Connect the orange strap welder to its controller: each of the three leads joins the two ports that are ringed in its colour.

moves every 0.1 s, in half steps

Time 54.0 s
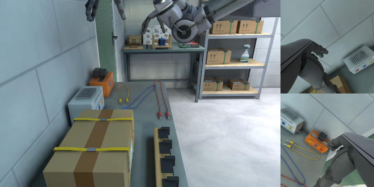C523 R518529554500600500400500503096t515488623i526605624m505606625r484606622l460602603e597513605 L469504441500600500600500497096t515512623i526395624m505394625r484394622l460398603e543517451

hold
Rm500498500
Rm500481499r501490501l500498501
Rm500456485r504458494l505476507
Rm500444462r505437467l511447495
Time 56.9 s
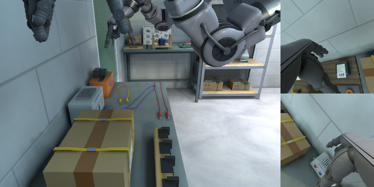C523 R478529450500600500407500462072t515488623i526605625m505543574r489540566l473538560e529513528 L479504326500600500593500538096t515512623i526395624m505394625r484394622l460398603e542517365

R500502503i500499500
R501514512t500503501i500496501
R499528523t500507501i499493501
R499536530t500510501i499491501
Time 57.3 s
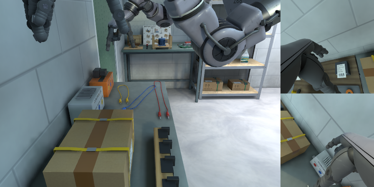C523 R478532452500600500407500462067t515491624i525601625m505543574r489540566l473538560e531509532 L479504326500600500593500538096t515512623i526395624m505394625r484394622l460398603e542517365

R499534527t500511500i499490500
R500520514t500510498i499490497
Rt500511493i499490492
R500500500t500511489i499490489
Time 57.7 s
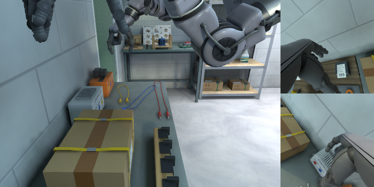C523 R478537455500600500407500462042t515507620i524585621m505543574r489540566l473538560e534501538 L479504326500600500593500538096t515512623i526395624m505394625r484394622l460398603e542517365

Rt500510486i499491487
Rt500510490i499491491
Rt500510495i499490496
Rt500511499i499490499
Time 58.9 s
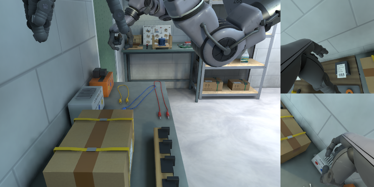C523 R479537454502600496407501464012t516526608i522563609m505543574r489540566l473538559e535501538 L479504326500600500593500538096t515512623i526395624m505394625r484394622l460398603e542517365

R515504482481510487500t500501500i500500499m500500501r500501500l500500501
R518504477476514483500t500501500i500499500m500500501l500500501
R523504470471518479500t499501501i500502501m500500501l500500501
R526502465467522474500t500501500
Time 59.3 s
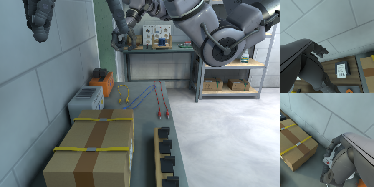C523 R484538448515596476404508474010t515528608i522563609m505543575r489541566l473538560e536501538 L479504326500600500593500538096t515512623i526395624m505394625r484394622l460398603e542517365

R528498463464526469500t500501500r500499500l500500499
R530494462458530464500
R529490461454534459500
R526484460454540452500
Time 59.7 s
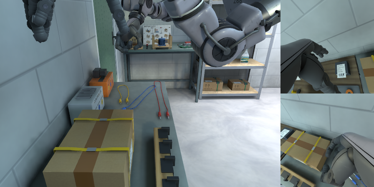C523 R491536438530576442405531492010t516529608i522563609m505543575r489540566l473538559e538502539 L479504326500600500593500538096t515512623i526395624m505394625r484394622l460398603e542517365

R521480461452544446500
R516476464449548441500
R511472470449552433500
R500468476449554426500
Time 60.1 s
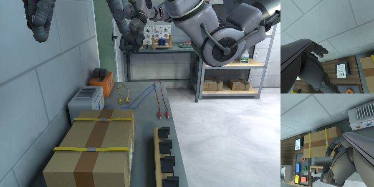C523 R494528429527532409430571505010t516529608i522563609m505543575r489540566l473538559e540503540 L479504326500600500593500538096t515512623i526395624m505394625r484394622l460398603e542517365

R490468482447558420500
R479472490448562415500
R470478502449562409500
R461486510450564403500
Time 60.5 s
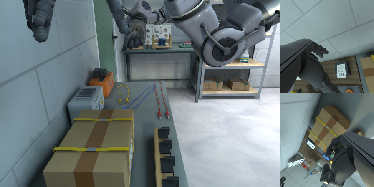C523 R487521428487488402489599489010t516529608i522563609m505543575r489540566l473538559e544504541 L479504326500600500593500538096t515512623i526395624m505394625r484394622l460398603e542517365

R454496522450566401500
R453506530449566399500
R450520540448566395500
R450534547448566395500
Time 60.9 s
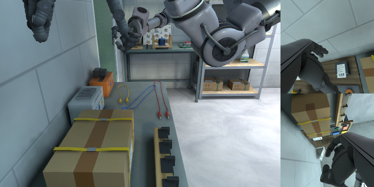C523 R474523436431488429544572446010t516529608i522563609m505543575r489540566l473538559e548504543 L479504326500600500593500538096t515512623i526395624m505394625r484394622l460398603e542517365

R454544554448566397500
R459556560447568396500
R467564562449568399500
R476568563450568403500
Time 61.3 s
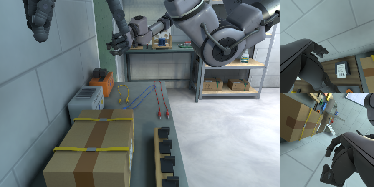C523 R465538451411534469535505406010t516529608i522563609m505543575r489540566l473538559e553505544 L479504326500600500593500538096t515512623i526395624m505394625r484394622l460398603e542517365

R485574566448568407500
R492576566448568412500
R500578566451570415500
R506574564456568423500
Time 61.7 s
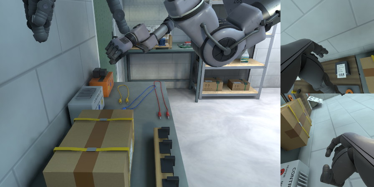C523 R464556466439578487473464410010t516529608i522563609m505543575r489540566l473538559e557504545 L479504326500600500593500538096t515512623i526395624m505394625r484394622l460398603e542517365

R512574562458568429500
R519572562460570433500
R521566558463566440500
R523560557467564445500
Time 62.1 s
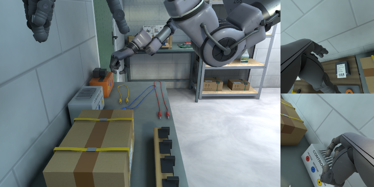C523 R470572480475595482419470450010t516529608i522563609m505543575r489540566l473538559e560504546 L479504326500600500593500538096t515512623i526395624m505394625r484394622l460398603e542517365

R527556552470562450500
R527552549475558457500
R525546543479550463500
R525540539483546468500
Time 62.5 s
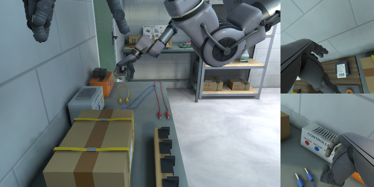C523 R476583489496595470401493492010t516529608i522563609m505543575r489540566l473538559e563502547 L479504326500600500593500538096t515512623i526395624m505394625r484394622l460398603e542517365

R523532533487540475500
R519528528490532478500
R516522523493526483500
R511514516495520489500
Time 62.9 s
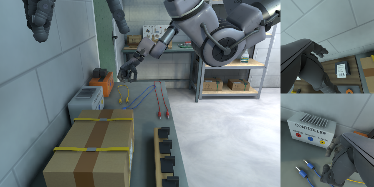C523 R481589495502593463402508515010t516529608i522563609m505543575r489540566l473538559e564502547 L479504326500600500593500538096t515512623i526395624m505394625r484394622l460398603e542517365

R508510511497512492500
hold
hold
R500502500500500500500
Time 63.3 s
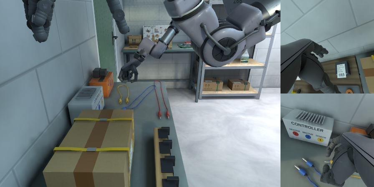C523 R481590496503592462402511519010t516529608i522563609m505543575r489540566l473538559e564501547 L479504326500600500593500538096t515512623i526395624m505394625r484394622l460398603e542517365

R498512511496500501500
R494526523493500500500
R489540537491500501500
R486552546488500501500
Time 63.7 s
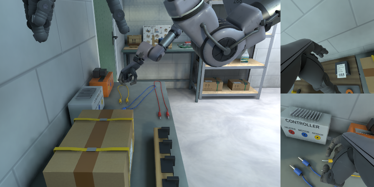C523 R480596502503590456402512518010t516529608i522563609m505543575r489540566l473538559e568507545 L479504326500600500593500538096t515512623i526395624m505394625r484394622l460398603e542517365

R485556552487500499500
R483556553488502501500
R485554552488502501500
R487554548490500500500
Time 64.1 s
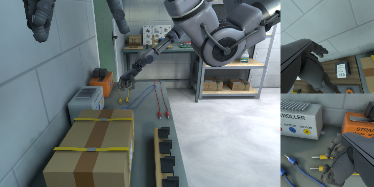C523 R477608513502585448402513518010t516529608i522563609m505543575r489540566l473538559e566516541 L479504326500600500593500538096t515512623i526395624m505394625r484394622l460398603e542517365

R487546541491500501500
R492534530493500500500
R497522519496498501500
R498510511
